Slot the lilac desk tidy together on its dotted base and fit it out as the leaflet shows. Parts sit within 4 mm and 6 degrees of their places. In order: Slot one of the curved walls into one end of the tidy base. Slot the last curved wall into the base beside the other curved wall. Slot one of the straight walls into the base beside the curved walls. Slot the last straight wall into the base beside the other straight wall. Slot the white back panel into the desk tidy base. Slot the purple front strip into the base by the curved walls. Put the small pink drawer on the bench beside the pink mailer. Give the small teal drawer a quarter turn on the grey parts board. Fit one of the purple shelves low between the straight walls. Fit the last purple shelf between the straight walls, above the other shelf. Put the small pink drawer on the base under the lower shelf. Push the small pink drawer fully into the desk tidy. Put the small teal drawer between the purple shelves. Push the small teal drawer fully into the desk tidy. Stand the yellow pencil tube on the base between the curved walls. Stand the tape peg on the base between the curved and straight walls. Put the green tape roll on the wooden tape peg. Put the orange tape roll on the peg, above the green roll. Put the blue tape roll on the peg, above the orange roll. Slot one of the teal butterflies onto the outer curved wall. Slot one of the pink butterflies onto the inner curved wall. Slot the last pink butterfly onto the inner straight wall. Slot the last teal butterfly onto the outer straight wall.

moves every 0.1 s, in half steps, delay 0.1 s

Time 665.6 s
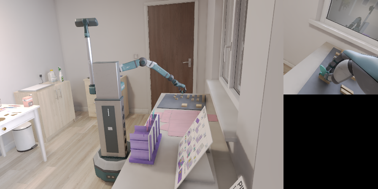C516 R606652794515594531596493474008t515535624i522558625m504558625e496558771

Rt500504500i500494500m500495500
Rt500501500i499498500m500498500
Rt500504498i499496498m500500499
Rt501509497i499494497m500499499
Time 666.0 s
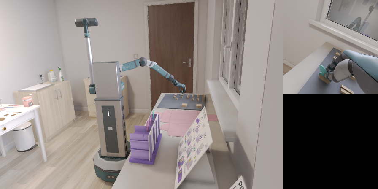C516 R606652794515594531596493474001t515537625i522553627m504553626e496558771

Rt501513495i500494497m500498498
Ri500495497
R500498500t501515495i499494497m500497499
R497482500t501513496i499494497
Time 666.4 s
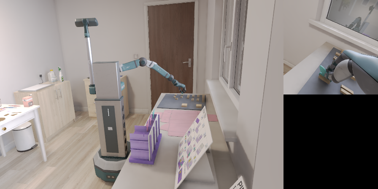C516 R606652794515594531596493474000t515537624i521550626m504552624e496558771

R493462500
R478448497
R459444495
R446436493
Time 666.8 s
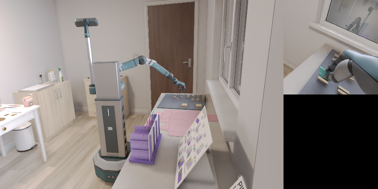C516 R605647794515594531596493474000t514537624i521549625m504552625e494551771

R437430492
R433426491
R431426490i500496498
R433426491
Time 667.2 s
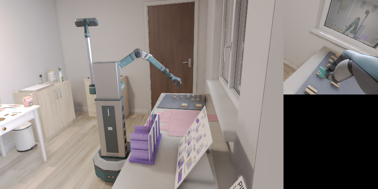C516 R593633792515594532596493474000t514537624i521549625m504552625e484532769

R431426493
R431426493
R433426491
R433426491
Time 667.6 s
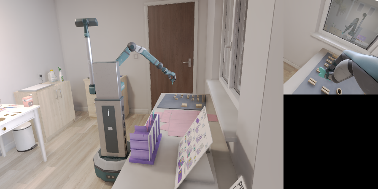C516 R576614790516594532596493474000t514537624i521549625m504552625e469516767

R437430492
R447444495
R461458497
R480478498
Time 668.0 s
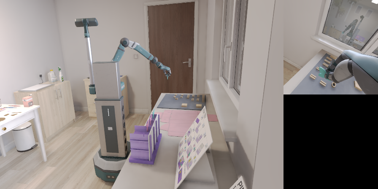C516 R562600788516594532596493474000t514537624i521549625m504552625e453506765

hold
hold
hold
R499498502t503514495i499497498m500496498
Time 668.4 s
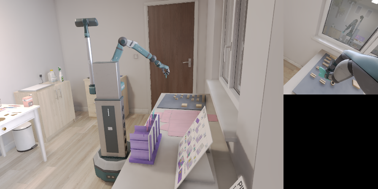C516 R560597787515594531596493474000t514537624i521549625m504552625e449504765

B499500500
R500500500 B496500500
B492500500
B488500500
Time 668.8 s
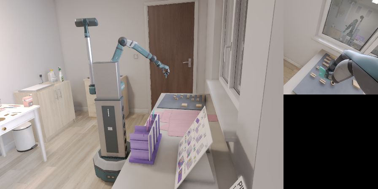C516 R560597787515594531596493474000t515537624i521549625m504552625e449504764

B484500500
B480500499
B475500499
B471500499
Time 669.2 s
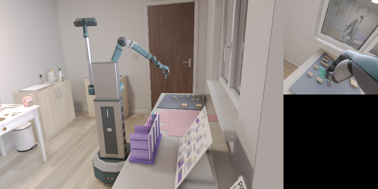C516 R559597780515594531596493474000t515537624i521549625m504552624e448504757

B468500498
B465500498
B460500498
B456500498
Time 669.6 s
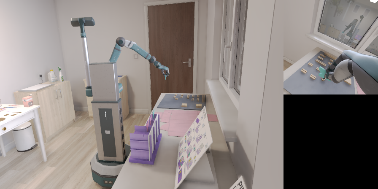C516 R556597766515594531596493474000t515537624i521549625m504552624e446504743

B453500498
B451500498
B448500498
B444500498
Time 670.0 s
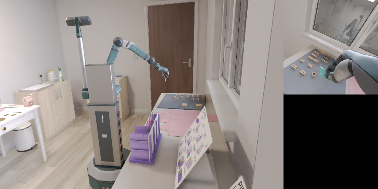C516 R553597745515594531596493473000t515537624i521549625m504552624e442504723

B441500498
B439500498
B437500498
B434500497
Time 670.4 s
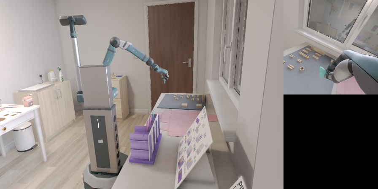C516 R549597719515594531596493473000t515537624i521549625m504552624e438504698

B432500497
B431500497
B429500497
B427500497
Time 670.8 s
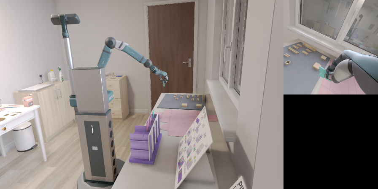C516 R544597689515594531596493472000t515537624i521549625m504552624e433504668

B427500497
B427500497
B426500497
B425500497
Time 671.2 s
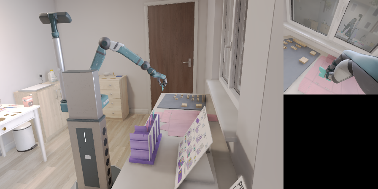C516 R538597656516594531596493471000t515537624i521549625m504552625e427504637

B425501497
B425501497
B425500499
B427500499
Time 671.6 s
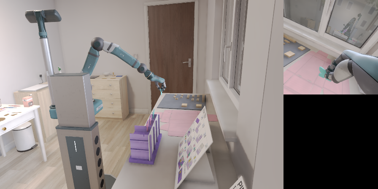C516 R532597622516594531595493470000t515537624i521549625m504552624e420504603

B427500498
Ri500498499m501496498 B428500497
B429500497
B431500497
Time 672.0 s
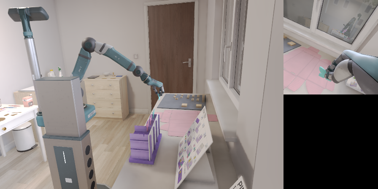C516 R525597589516594531595493470000t515537624i521550625m504552624e414504572

B432500498
B435500497
B437500497
B439500497
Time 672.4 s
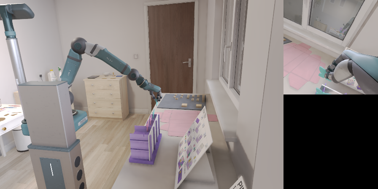C516 R519597559516594531595493469000t515537624i521550625m504552624e407504542

B441500498
B444500498
B447500498
B450500498
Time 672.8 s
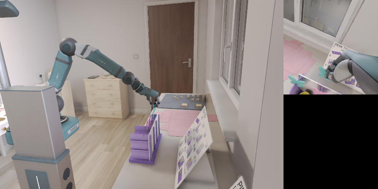C516 R513597532517594531595493469000t515537624i521550625m504552624e402504516

B453500498
B456500498
B460500498
B464500499
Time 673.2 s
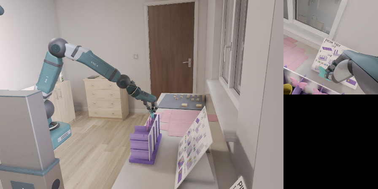C516 R509597511517594530595493468000t515537624i521550625m504552624e397504496

B468500499
B471500499
B475500499
B479500499
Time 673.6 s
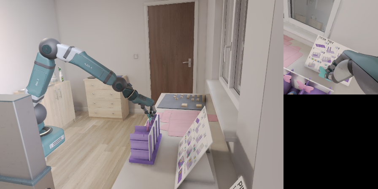C516 R505597496517594530594493468000t515537624i521550625m504552624e394504482

B484500500
B488500500
B492500500
B495500500
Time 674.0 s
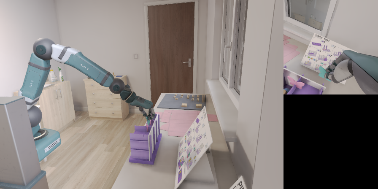C516 R504597489517594530594493468000t515537624i521550625m504552624e392504474

hold
hold
R499502502
R489512502500500503500
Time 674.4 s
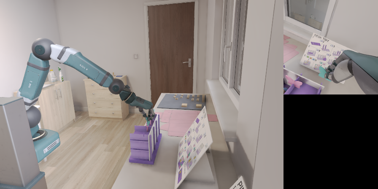C516 R504597487517594530594493467000t515537624i521550625m504552624e392504473

R478526504500498507500
R472540505500498507500
R472550505500498507500
R482546504
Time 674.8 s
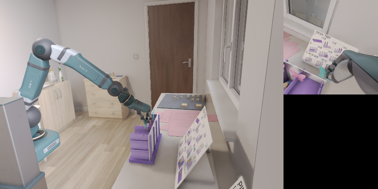C516 R499602488513594530595497468000t515537624i521550625m504552624e392504473

R493536503
R497522500
hold
R501500498
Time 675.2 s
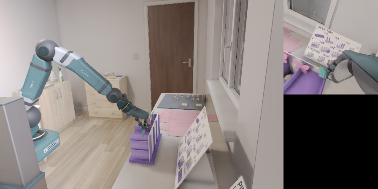C516 R497610489511595530595499469000t515537624i521550625m504552624e395506474

R501498498
hold
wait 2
R500498497
hold
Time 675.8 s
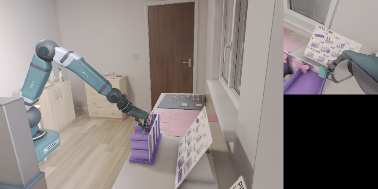C516 R497610489511595530595499469000t515538624i521550625m504552624e395506473

R500500500
hold
hold
R500502500
R500506500498498499500
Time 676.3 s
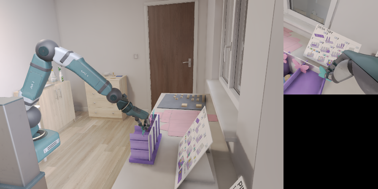C516 R497610488511595530595498468000t515538624i521550625m504552624e395506473

R500510500
R500512500
R499512502
R499512502
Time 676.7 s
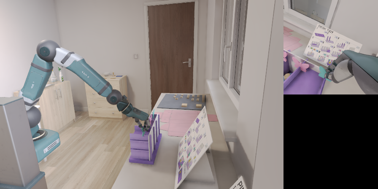C516 R497612488512595529595498469000t515538624i521550625m504552624e396506474

R500512500
R498512499
R498512499
R500510500500500497500
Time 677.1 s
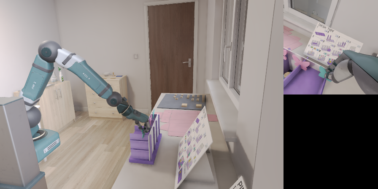C516 R497615489512595529595498469000t515538624i521550625m504552624e397507474

R500510500
R500512500
R500510500
hold
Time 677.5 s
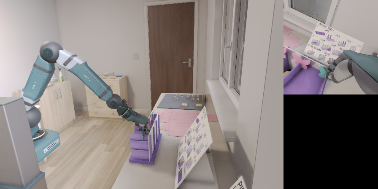C516 R497618488513595529595497470000t515538624i521550625m504552624e399508474

hold
Rt502512496i500498499
R500502500t501505499i500499500m500498499
Rt500499500i500501500m500501500
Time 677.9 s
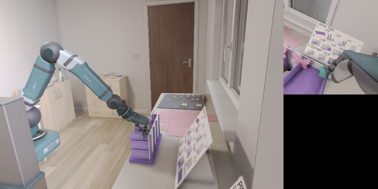C516 R497618488513595529595497470000t515538624i521550626m504552624e399508474

Rt500497500i500503501m500503500
Rt500496500i500507501m500505500
Rt500493500i500514501m500508501
Rt500496500i500511500
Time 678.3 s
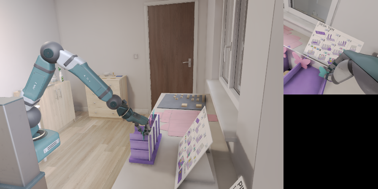C516 R497618488513595529595497470006t515534624i521554627m504556624e399508474

Rt500499500
Ri500501499m500502500
hold
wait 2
R500498500
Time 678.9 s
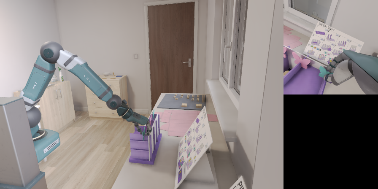C516 R497618488513595529595497470015t515531624i521562626m504562625e399508474

R500484500
R500468500
R500462500
R500462500
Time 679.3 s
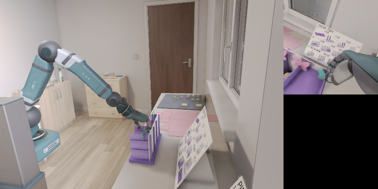C516 R497615488513595529595497469015t515531624i521562626m504562625e397507474

R500476500
R500490500
hold
hold
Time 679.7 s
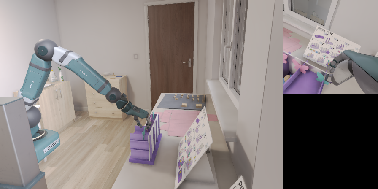C516 R497609488513595529595497469015t515531624i521562626m504562625e394505473

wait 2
R491476499t500491500i500509500m500509500
R475454497t500483500i500518500m500517500
R441452493m500515500
R415462489500502500500m500509500
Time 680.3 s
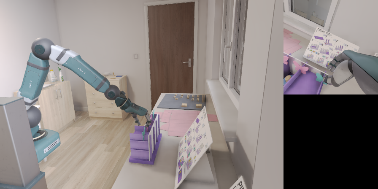C516 R494604488513595529595497469032t515523625i521571626m504571625e389503473

R402468487
R396470488
R396472488500502503500
R402474487
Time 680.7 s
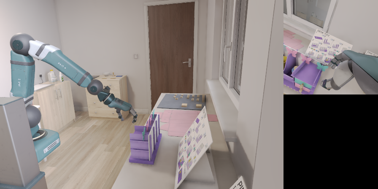C516 R474597485514595529595496468050t515514624i521580626m504579625e367498471

R419478489
R439484493
R466492496
hold
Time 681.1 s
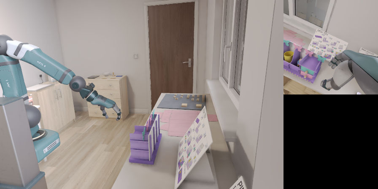C516 R456592483514595529594496467050t515514624i521580626m504579625e346498470

hold
R503500500500500500500
R500500500
hold
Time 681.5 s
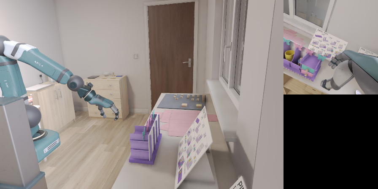C516 R455592483513595529594497467050t515514624i521580626m504579625e344498470

hold
hold
hold
hold
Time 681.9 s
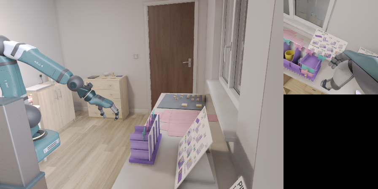C516 R455592483513595529594497467050t515514624i521580626m504579625e344498470

hold
hold
hold
hold
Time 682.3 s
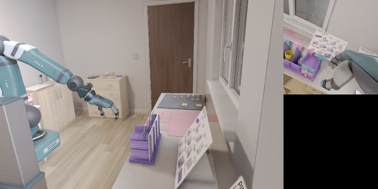C516 R455592483513595529594497467050t515514624i521580626m504579625e344498470

done
